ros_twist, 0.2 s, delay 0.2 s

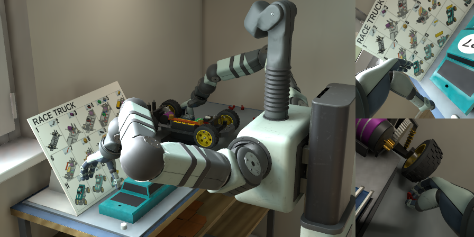R 571 -458 21, 0 0 -100, 95 -32 0, 10, tips 13 28 105, 20 51 105, 5 50 106, -8 34 56. L 442 258 114, -1 1 -100, -98 17 1, 81, tips 13 16 99, 17 -95 101, 4 -96 102, -11 -96 99. Base. Camera -377 1283 772, 46 -82 -35, -87 -49 -1

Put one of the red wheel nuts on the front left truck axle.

right_twist: {linear: {x: 0.000, y: 0.000, z: 0.000}, angular: {x: 0.00, y: 0.00, z: 0.00}}
right_gripper: {position: 0.000}
right_thumb: {thumb_x: 0.000, thumb_y: 0.003, thumb_z: -0.008}
right_index: {index_x: 0.001, index_y: 0.010, index_z: -0.003}
right_middle: {middle_x: 0.000, middle_y: 0.004, middle_z: -0.005}
right_ring: {ring_x: 0.000, ring_y: 0.000, ring_z: 0.000}
left_twist: {linear: {x: 0.000, y: 0.000, z: 0.000}, angular: {x: 0.00, y: 0.00, z: 0.00}}
left_gripper: {position: 0.081}
left_thumb: {thumb_x: 0.000, thumb_y: 0.000, thumb_z: 0.000}
left_index: {index_x: 0.000, index_y: 0.000, index_z: 0.000}
left_middle: {middle_x: 0.000, middle_y: 0.000, middle_z: 0.000}
left_ring: {ring_x: 0.000, ring_y: 0.000, ring_z: 0.000}
cmd_vel: {linear: {x: 0.000, y: 0.000}, angular: {z: 0.00}}
